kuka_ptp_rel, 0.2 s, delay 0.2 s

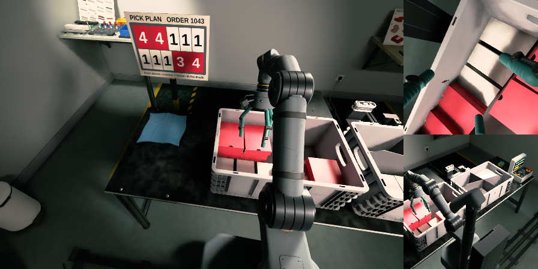R joints -4 -2 45 65 -40 120 -19, 538 42 286, -46 -4 -89, 25 95 -16, 120. Torso joints 740. Base. Head 10 49. Camera 17 183 871, 65 11 -75, 17 -98 0

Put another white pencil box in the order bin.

PTP_REL {A1 1.44, A2 -1.62, A3 -0.88, A4 0.37, A5 1.83, A6 -5.49, A7 -11.17}
